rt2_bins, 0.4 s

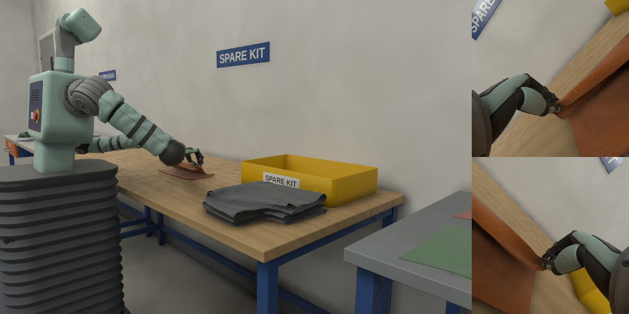R 558 -65 63, 47 0 -88, 88 0 47, 0, tips 12 34 103, 18 46 106, 3 44 105. L 557 177 62, 47 0 -88, -88 0 -47, 0, tips 13 -31 106, 19 -42 106, 6 -42 105. Base. Camera -288 -1369 349, 63 76 -16, 77 -63 0

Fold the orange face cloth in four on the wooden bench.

0 121 127 120 129 117 128 255 128 128 128 128 128 128 128 128 128 118 127 120 129 119 128 255 128 128 128 128 128 128 128 128 128 128 128 128
